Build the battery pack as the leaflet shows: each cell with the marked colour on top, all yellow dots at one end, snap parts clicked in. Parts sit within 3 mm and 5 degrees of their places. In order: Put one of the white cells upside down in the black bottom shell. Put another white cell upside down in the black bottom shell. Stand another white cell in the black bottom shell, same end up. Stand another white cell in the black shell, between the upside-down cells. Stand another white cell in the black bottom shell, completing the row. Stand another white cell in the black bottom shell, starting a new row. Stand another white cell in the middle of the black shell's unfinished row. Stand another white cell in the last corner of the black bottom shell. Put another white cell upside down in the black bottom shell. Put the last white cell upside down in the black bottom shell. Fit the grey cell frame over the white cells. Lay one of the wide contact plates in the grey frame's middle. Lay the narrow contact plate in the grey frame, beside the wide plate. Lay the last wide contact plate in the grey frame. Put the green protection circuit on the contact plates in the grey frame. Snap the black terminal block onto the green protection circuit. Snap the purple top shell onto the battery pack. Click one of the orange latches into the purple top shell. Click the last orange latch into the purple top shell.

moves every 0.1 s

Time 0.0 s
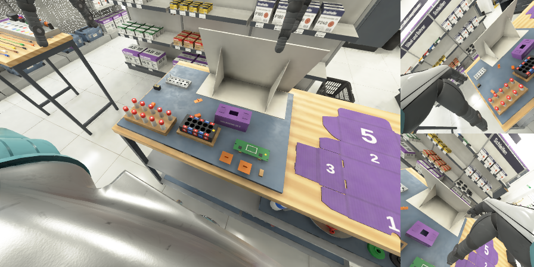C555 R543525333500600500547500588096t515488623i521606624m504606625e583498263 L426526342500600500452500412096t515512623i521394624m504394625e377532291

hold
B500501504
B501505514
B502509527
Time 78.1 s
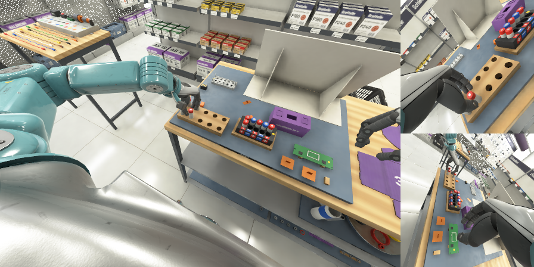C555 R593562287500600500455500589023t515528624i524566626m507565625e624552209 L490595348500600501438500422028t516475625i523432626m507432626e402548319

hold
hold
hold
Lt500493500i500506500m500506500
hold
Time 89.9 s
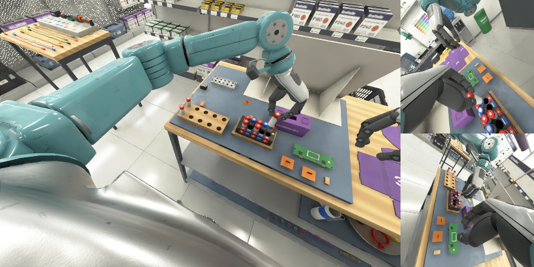C555 R593562287500600500455500589023t515528624i524566626m507565625e624552210 L559575323499600500412500548010t515468624i524444625m506441625e469541331

L506504496
L501501499
Lm500506498
hold
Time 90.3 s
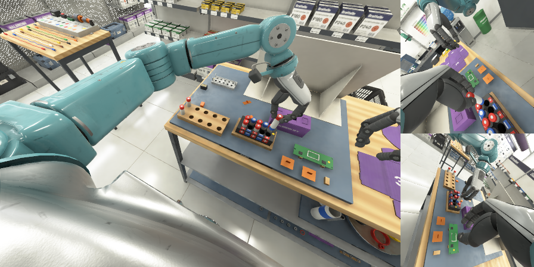C555 R593562287500600500455500589023t515528624i524566626m507565625e624552209 L560576322500600500412500548010t515467624i524444626m506441625e471541330

hold
hold
Lt500491497m500505498
Li499505498
hold
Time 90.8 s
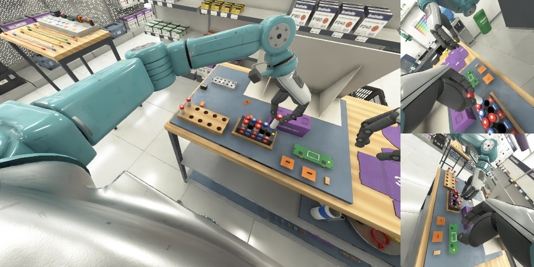C555 R593562287500600500455500589023t515528624i524566626m507565625e624552209 L560576322500600500412500548010t515468624i524444625m506441625e471541330

hold
L500501499
L500503498
L500509498
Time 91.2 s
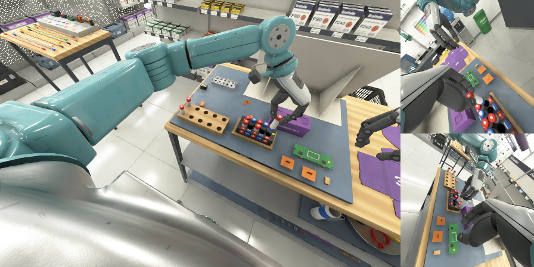C555 R593562287500600500455500589023t515528624i524566626m507565625e624552209 L560577322500600500412500548010t514468624i524444625m506441625e471542330

L500513500
L500515500
L500513500
L500509500
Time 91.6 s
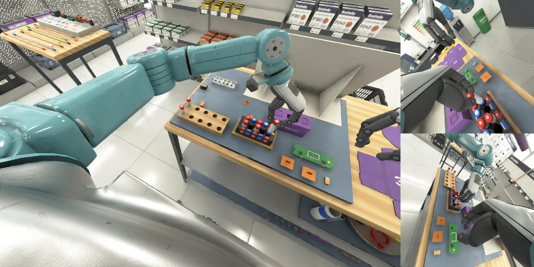C555 R593562287500600500455500589023t515528624i524566626m507565625e624552209 L560582321500600500412500548010t514468624i524444625m507441625e470545330

L500504500
L500503500
L500503500
L500503500
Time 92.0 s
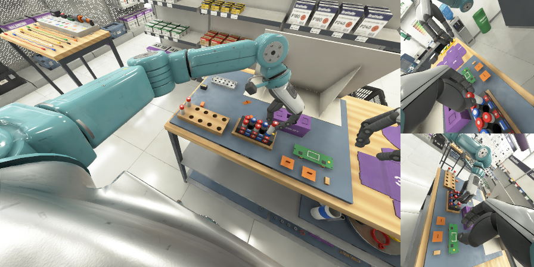C555 R593562287500600500455500589023t515528624i524566626m507565625e624552209 L560584321500600500412500548010t514468624i524444625m507441625e470546330

L500503500
L500503500
hold
hold
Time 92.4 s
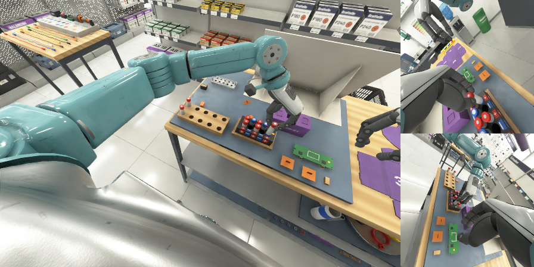C555 R593562287500600500455500589023t515528624i524566626m507565625e624552209 L560585321500600500412500548010t514468624i524444625m507441625e470546330

Lt502491498
hold
L500504500500500501500
L501513500
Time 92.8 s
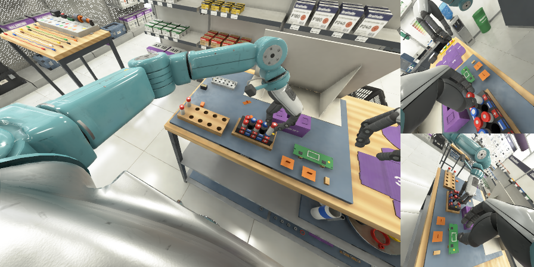C555 R593562287500600500455500589023t515528624i524566626m507565625e624552210 L561586321500600500412500548011t515468624i524444625m506441625e471546330

L501519499500500501500
L500521500
L500515500
L500508500
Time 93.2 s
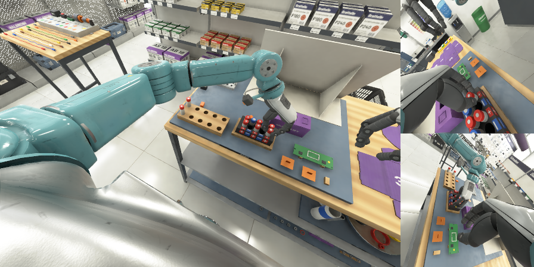C555 R593562287500600500455500589023t515528624i524566626m507565625e624552209 L561593321499600500412499548011t515468624i524444625m506441625e471550328

hold
hold
hold
R499500501502500504500t500495500i500505500m500506500 Lt500495499i499503499m500502499
R498500503503501508500t500494500 L500499500501500500500t499500500i500501500m500501500
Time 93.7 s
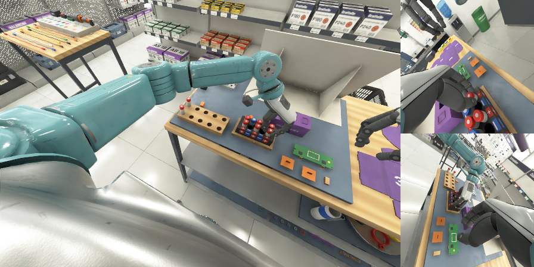C555 R593562287498600501455498589025t515527624i524567626m507566625e624552209 L561594321499600500412499548011t515468624i524444625m507441625e471551328

R497500505505502513500 Lt500501500i500499500m500499500
R495499506506503516500 L500498500500500500500t500501500i500498500m500498500
R495500507507503518500 L500489500t500502500i500497500m500497500e501491502
R494500507507503519500 L498479501t500502500i500497500m500497500
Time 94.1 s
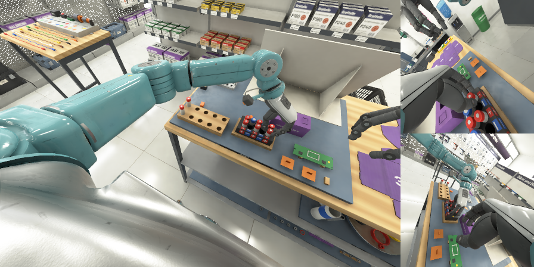C555 R590561290477597509460482590034t515522624i524571626m507571625e623557204 L561592321499600500412499548015t515470625i524442625m507439626e471549329

R494500507507503519500 L487474505500496500500t500508500i500489500m500491500
R494500507507502518500 L474477510500492500500i500488500m500491500
R493501507507502518500 L462487516500488500500t500505500
R493501507507503519500 L454498518499486500500
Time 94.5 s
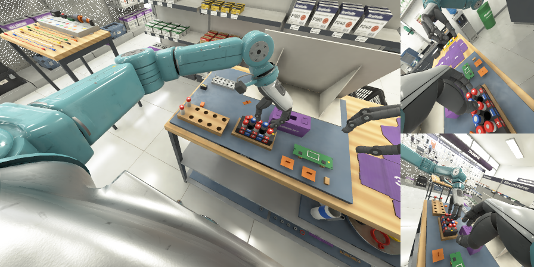C555 R587561293453586520470463588034t515522624i524571626m507571625e620563200 L551583325499600501408499539033t515478625i524430625m507430626e460545333

R494501507507503519500 L451504519499485500500e445500506
R494501507507503518500 L451505519500484500500
R494501507507503518500 L451505520500484500500
R493501507507502518500 L451505519499485500500
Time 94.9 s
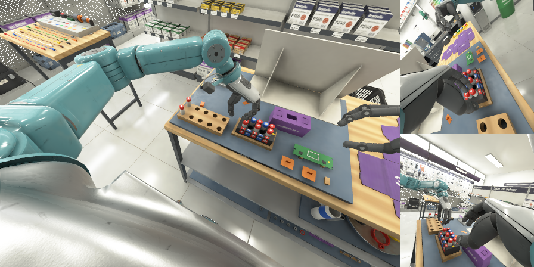C555 R583560296433568531486449585034t515522624i524571626m507571625e615573198 L531585333500600500401500517034t515478625i524429625m507429626e437546333

R493502507507502519500 L451505519499485501500
R493502507507503519500 L451505519500485501500
R492502507507503518500 L451505519500485500500
R492502508507503518500 L451505519500485500500
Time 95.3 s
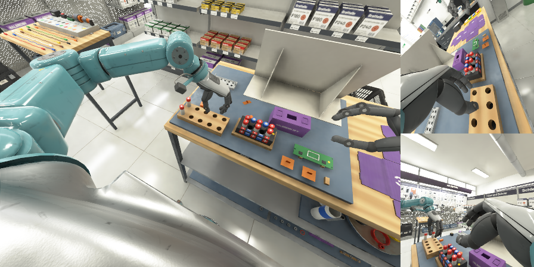C555 R580560300419544539505439579034t515522624i524571626m507571625e606584199 L510587341500600500400500495034t515478625i524429625m507429626e416545328

R492502508507503518500 L451505520500485500500e457490479
R492503508507502518500 L452505520500484500500
R492502507507502518500 L453506519500485500500
R492502507506502518500e470520506 L457509517500486501500
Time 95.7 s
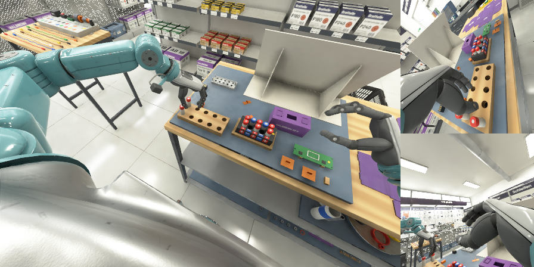C555 R577560303413521545522435573034t515522624i524571626m507571625e594594201 L493589348500600500403500475034t515478625i524429625m507429626e399541319

R493502506505502515500 L469513512500490501500
R494502505504502511500 L482516506500495500500
L493512502500498500500
R499500501501500502500 L498505501
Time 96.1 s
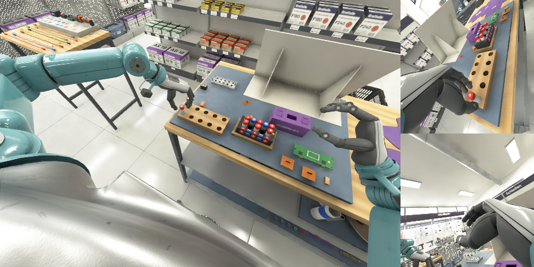C555 R574560305412501548537436567034t515522624i524571626m507571625e585599203 L481595353500600500407500463034t515478625i524429625m507429626e394540314

hold
hold
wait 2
L501501500
hold
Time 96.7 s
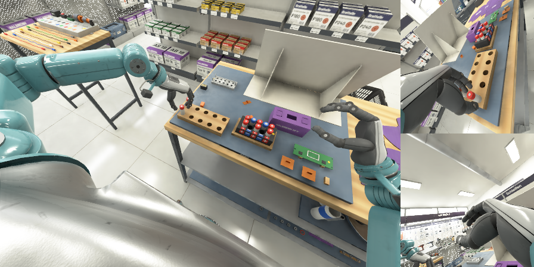C555 R574560305412500548537436567034t515522624i524571626m507571625e585599204 L481595353500600500407500463034t515478625i524429625m507429626e394540314

hold
hold
R494500503 Lt501495500i500503500m500504500
R487500507 Lt501493500i500505500m500506500
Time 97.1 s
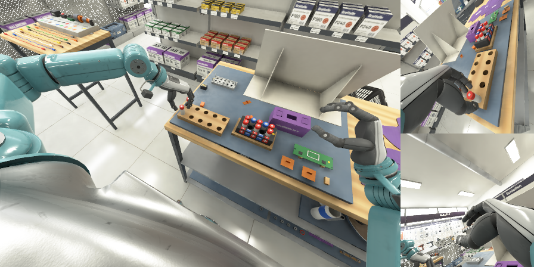C555 R574560305412500548537436567034t515522624i524571626m507571625e584600204 L481595353500600500407500463034t515478625i524429625m507429626e394540314

R479500511 Lt500493500i500505500m500506500
R476500513 Lt500494500i500506500m500506500
R478500512 Lt500495500i500505500m500506500
R483500509 Lt500495500i500506500m500506500
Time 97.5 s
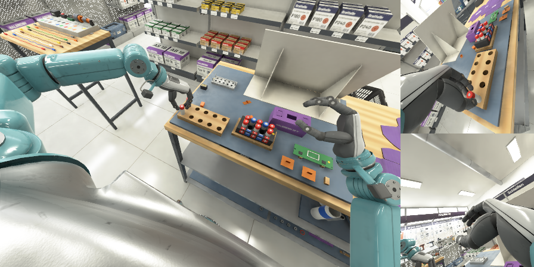C555 R564560310412500548537436567034t515522624i524571626m507571625e581601207 L481595353500600500407500463017t515469625i524436626m507438626e394540314

R491500505 Lt500495500i500506500m500506500
R497500502 Lt500499500i500506500m500501500
Lt500497499i499501500m500502499
Lt500491498i499502499m500504498
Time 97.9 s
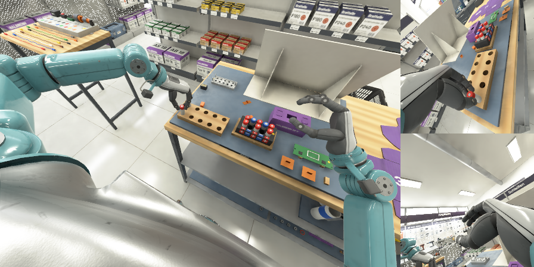C555 R562560312412500548537436567034t515522624i524571626m507571625e580601209 L481595353500600500407500463013t515468625i525441626m507441626e394540314

Lt501486496i499504498m499506497
L500498500t501488496
L500489500i499505498
L501477499500500499500
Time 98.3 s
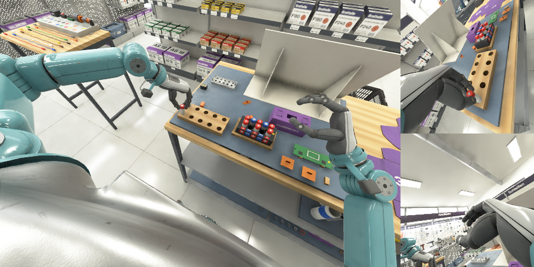C555 R562560312412500548537436567034t515522624i524571626m507571625e580601208 L481594353500600500407500463010t516466625i525440626m506441625e394540314

L508472496497500494500i498506498
L515472493494500489500
L520479491492500485500
L521486490491500484500t500488497i499507498m500506498
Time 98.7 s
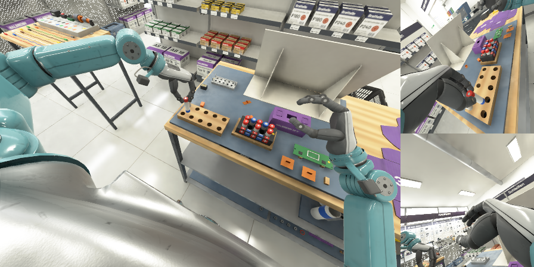C555 R562560312412500548537436567034t515522624i524571626m507571625e580601208 L486583351510599494407508463010t515466624i524440626m506442625e394539314

L522490490491500483500t501487496i499508497
L523490489491500483500
L523490489491500483500t501487496
L523490489491500483500i498507498m500506497
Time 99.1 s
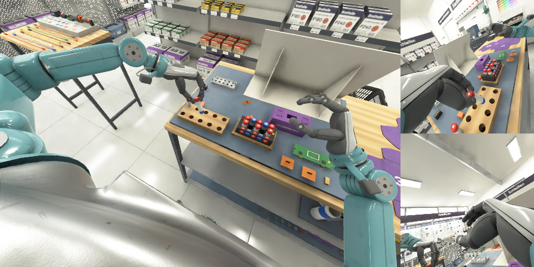C555 R562560312412500548537436567034t515522624i524571626m507571625e580601208 L497578345536591480412526461010t515466624i524440625m506442626e394541314

L522491489491500483500
L522491489490500483500
L523491489491500483500e506511503
L524492488491500483500
